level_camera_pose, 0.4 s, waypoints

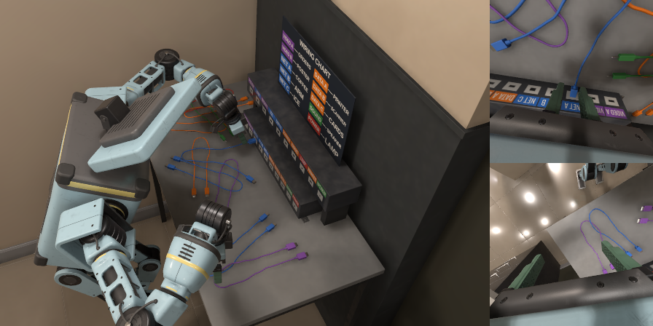R -67 1148 689, 0 100 1, -10 -1 99, 110. L 5 1310 1342, 32 94 10, -31 0 95, 29. Base. Camera 1388, 1 74 68, 100 -1 0
R483787422500600501490499599110 L501828586532594510469500595029 B500500500

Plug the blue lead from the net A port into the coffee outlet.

L503826567533594493521500598029
